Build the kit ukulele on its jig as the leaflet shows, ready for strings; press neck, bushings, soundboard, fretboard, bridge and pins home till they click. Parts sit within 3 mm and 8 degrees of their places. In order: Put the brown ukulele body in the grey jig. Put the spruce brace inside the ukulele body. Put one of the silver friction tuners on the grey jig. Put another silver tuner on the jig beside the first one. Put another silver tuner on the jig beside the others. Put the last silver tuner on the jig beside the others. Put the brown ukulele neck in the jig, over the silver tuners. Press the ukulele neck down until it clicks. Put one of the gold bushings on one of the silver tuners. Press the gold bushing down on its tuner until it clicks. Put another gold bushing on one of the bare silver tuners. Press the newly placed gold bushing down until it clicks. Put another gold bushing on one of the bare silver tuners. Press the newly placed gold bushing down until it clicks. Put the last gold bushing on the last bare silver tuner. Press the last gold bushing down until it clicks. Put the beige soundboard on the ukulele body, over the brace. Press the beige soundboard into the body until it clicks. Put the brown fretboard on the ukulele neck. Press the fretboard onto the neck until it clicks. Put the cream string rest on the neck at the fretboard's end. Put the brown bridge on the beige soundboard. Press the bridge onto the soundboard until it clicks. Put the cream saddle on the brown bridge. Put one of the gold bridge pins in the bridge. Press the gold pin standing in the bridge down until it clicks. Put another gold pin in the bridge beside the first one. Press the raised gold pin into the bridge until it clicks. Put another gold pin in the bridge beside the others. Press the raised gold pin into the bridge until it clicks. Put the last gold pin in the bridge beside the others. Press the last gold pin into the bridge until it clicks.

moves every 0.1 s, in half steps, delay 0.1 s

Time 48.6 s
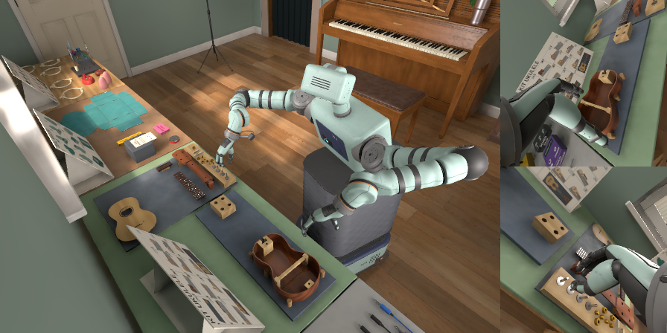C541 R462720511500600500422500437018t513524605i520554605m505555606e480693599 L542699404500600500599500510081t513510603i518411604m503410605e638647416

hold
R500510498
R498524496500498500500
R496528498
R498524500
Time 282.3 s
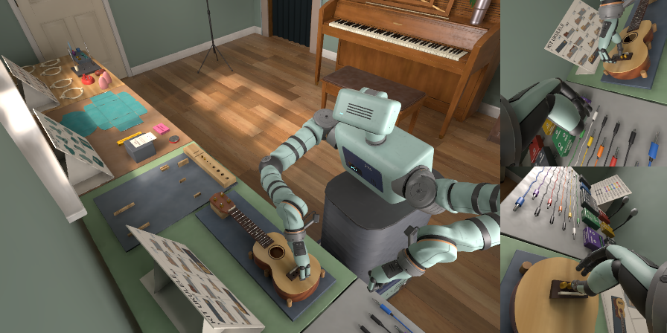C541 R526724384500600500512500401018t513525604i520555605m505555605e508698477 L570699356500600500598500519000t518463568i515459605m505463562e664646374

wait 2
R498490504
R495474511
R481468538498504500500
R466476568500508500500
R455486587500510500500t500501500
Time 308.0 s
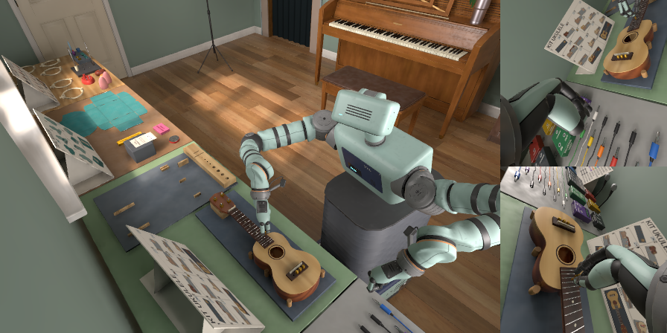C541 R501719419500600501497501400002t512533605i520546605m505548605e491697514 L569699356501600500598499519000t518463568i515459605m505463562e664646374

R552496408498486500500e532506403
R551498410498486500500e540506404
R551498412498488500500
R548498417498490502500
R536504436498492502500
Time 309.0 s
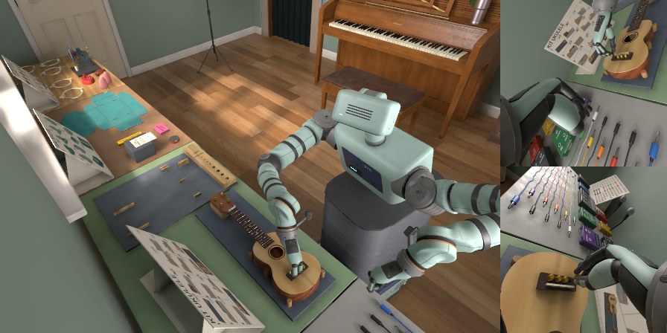C541 R520720384500600500513500401002t512533605i520546605m505548605e507695477 L569699356500600500598500519000t518463568i515459605m505463562e664646374

R500498502
hold
R500498504498500500500
R498500504496500498500
R498502504496500498500
R500506504
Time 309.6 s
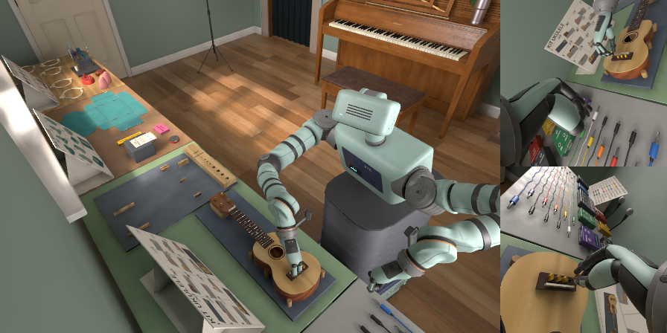C541 R520720384501600499513499401002t512533605i520546605m505548605e506696478 L569699356500600500598500519000t518463568i515459605m505463562e664646374

R502506502
R502506502
R502508504
R502508504
R500508502
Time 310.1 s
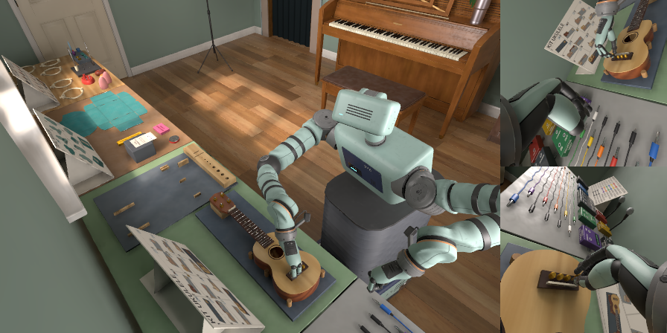C541 R520723384501600498513498401002t512533605i520546605m505548605e506698479 L569699356500600500598500519000t518463568i515459605m505463562e664646374

R500506502
hold
hold
Rm500497499
R500498502t500503499i500498500m500498500
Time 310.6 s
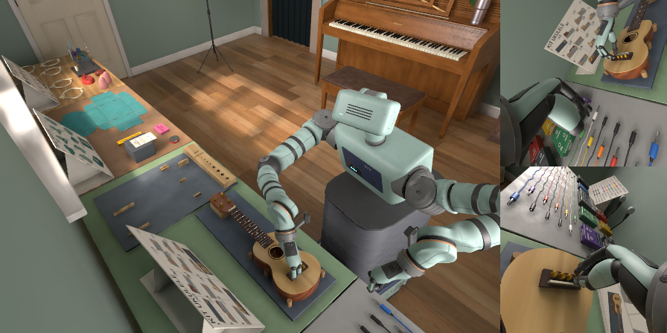C541 R520724384501600498513498401002t512533605i520546605m505548605e506699479 L569699356500600500598500519000t518463568i515459605m505463562e664646374

Rt500499500i500501500m500500499
Rm500501500
R502494502t500498500i500502500m500502500
R502480502t500497500i500503500m500502500
R502468498t500496500i500504500m500503500
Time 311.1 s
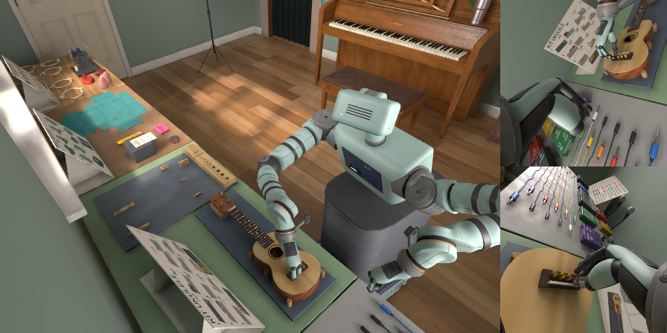C541 R520724384501600498513498401005t512531605i520548605m505549605e507699478 L569699356500600500598500519000t518463568i515459605m505463562e664646374

R504474486502502502500t500493500i500506500m500506500
R505484474504502502500m500504500
R502494482t501496500
R500496496
hold
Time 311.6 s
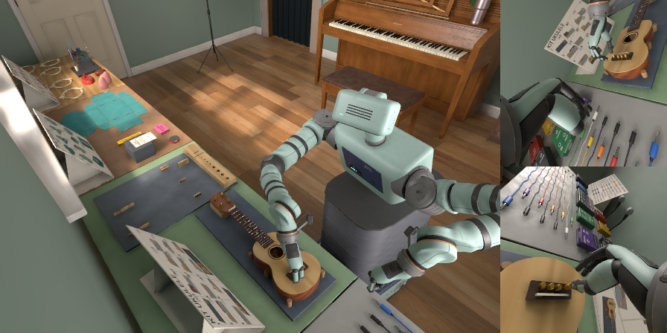C541 R520720380500600500512500401018t512524605i520554605m505555605e510694474 L570699356500600500598500519000t518463568i515459605m505463562e664646374

R502496504
Rm501500500
hold
R500498502
R498498504
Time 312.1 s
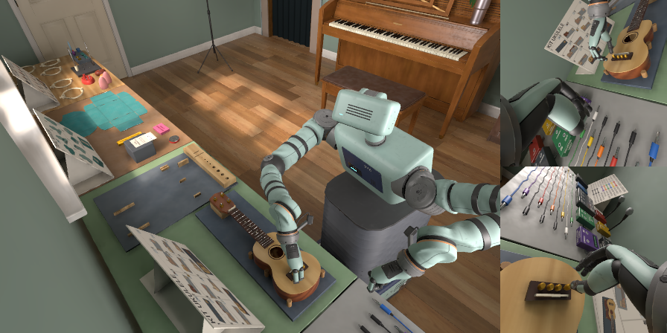C541 R520720380500600500512500401018t513524605i520554605m506554605e510694474 L569699356500600500598500519000t518463568i515459605m505463562e664646374

hold
hold
hold
R502506502
R504516502
R502516504
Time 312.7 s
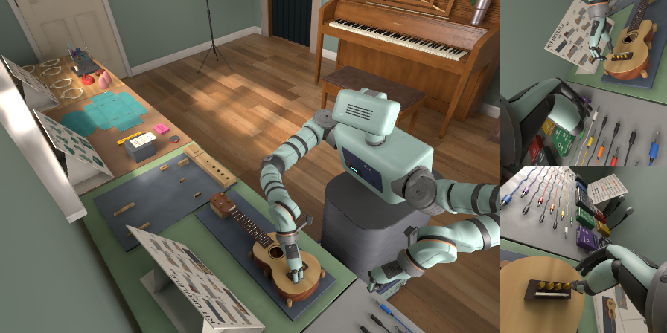C541 R520721380500600500512500401018t513524605i520554605m506554605e510695474 L569699356500600500598500519000t518463568i515459605m505463562e664646374

R502512504
R502516504t500501500
R500518502
hold
hold
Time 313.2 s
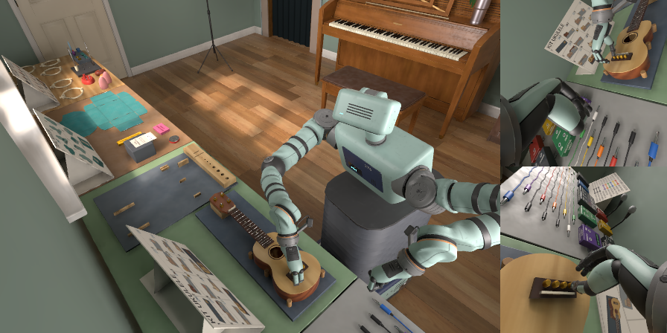C541 R520724380500600500512500401018t512523605i520554605m506554605e510697474 L570699356500600500598500519000t518463568i515459605m505463562e664646374

R500508502
Rt501502499
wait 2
R500488504t501499500i500504500m500503500
R501464508500502500500t502492500i500509500m500509500
R503434525500508500500t501485500i500514500m500514500
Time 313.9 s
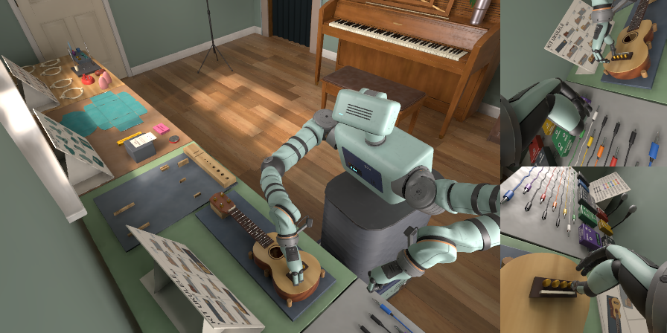C541 R520723380500600501512501401020t513523604i520556605m506556605e510696474 L569699356500600500598499519000t518463568i515459605m505463562e664646374

R506416547498516500500t500486500i500513500m500513500
R510414566498520500500
R511422578500524500500
R511440592502530500500
R512460602502534498500
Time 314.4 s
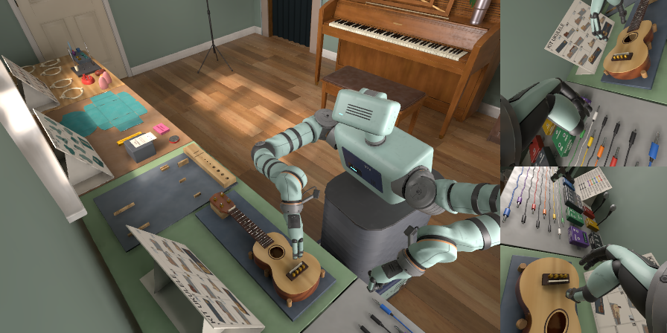C541 R522703396500600499494499400050t513508604i520571605m506570605e502685483 L569699356500600500598500519000t518463568i515459605m505463562e664646374

R513476608502536498500
R515488613502538498500
R515494611502538500500
R514496604502534500500
R510496582504526498500
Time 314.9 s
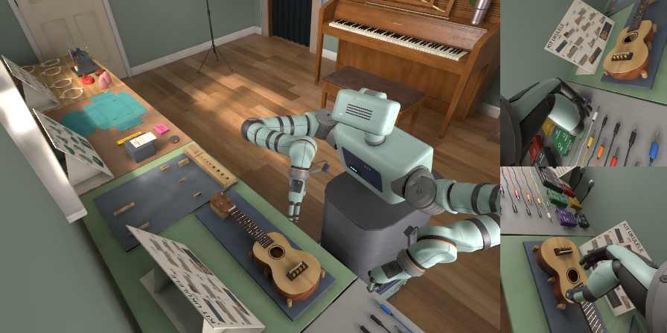C541 R526699425499600498460498408050t513508604i520571605m506571605e493673505 L569699356500600500598500519000t518463568i515459605m505463562e664646374

R507496557504520498500
R504498533
hold
hold
hold
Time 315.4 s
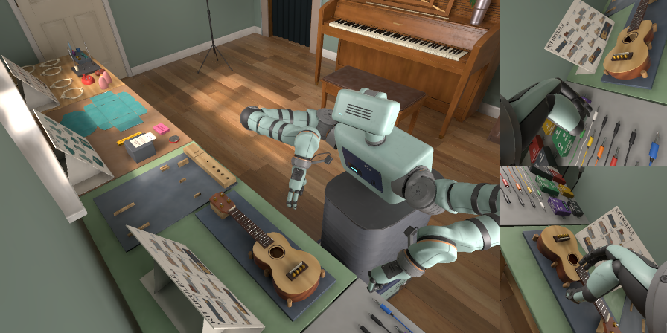C541 R527699435500600500449500414050t513508604i520571605m506571605e493666514 L569699356500600500598500519000t518463568i515459605m505463562e664646374

hold
hold
hold
hold
hold
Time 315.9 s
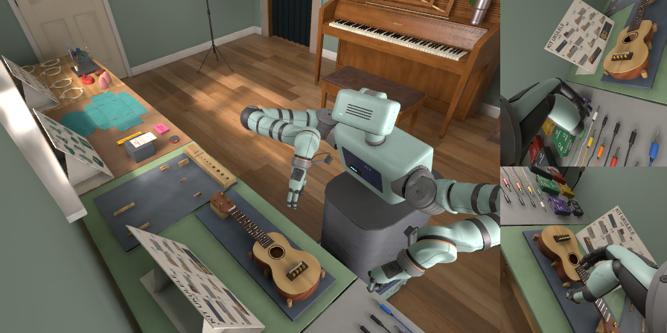C541 R527699435500600500450500414050t513508604i520571605m506571605e493666514 L569699356500600500598500519000t518463568i515459605m505463562e664646374

hold
hold
hold
hold
hold
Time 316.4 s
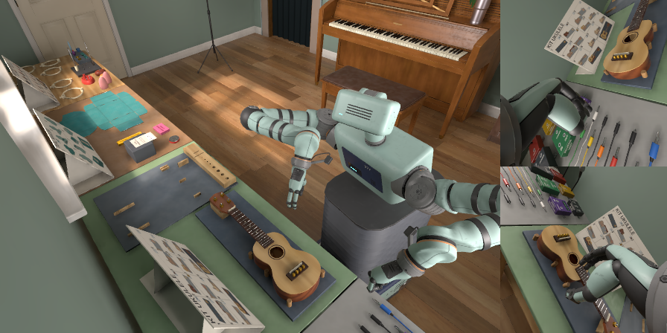C541 R527699435500600500450500414050t513508604i520571605m506571605e493666514 L569699356500600500598500519000t518463568i515459605m505463562e664646374

done
